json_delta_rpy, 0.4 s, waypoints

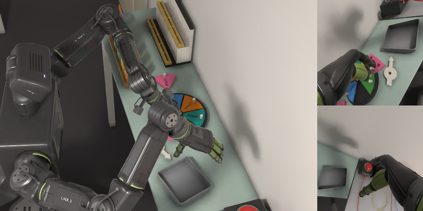R 534 -217 322, 0 0 -100, 100 0 0, 96, tips 15 -12 123, 21 106 124, 4 106 125, -13 107 122, -28 104 102. L 476 64 91, -2 1 -100, -96 28 2, 3, tips 15 -38 124, 24 -56 125, 6 -56 125, -10 -43 56, -22 -41 51. Camera 340 -1017 1478, 6 65 -76, 100 -7 2

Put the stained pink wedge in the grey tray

{"right": {"position": {"x": -0.2, "y": -1.1, "z": -0.1}, "rotation": {"roll": 0.0, "pitch": -0.1, "yaw": 0.0}}, "left": {"position": {"x": 27.2, "y": -160.8, "z": -4.7}, "rotation": {"roll": -0.6, "pitch": -0.6, "yaw": -12.6}, "grip": 0.00, "thumb": {"thumb_x": 0.9, "thumb_y": -8.7, "thumb_z": -2.8}, "index": {"index_x": -1.0, "index_y": 4.0, "index_z": -1.3}, "middle": {"middle_x": -0.1, "middle_y": 4.0, "middle_z": -1.9}, "ring": {"ring_x": -0.3, "ring_y": -0.6, "ring_z": -0.3}, "little": {"little_x": 0.7, "little_y": 0.8, "little_z": 0.0}}}
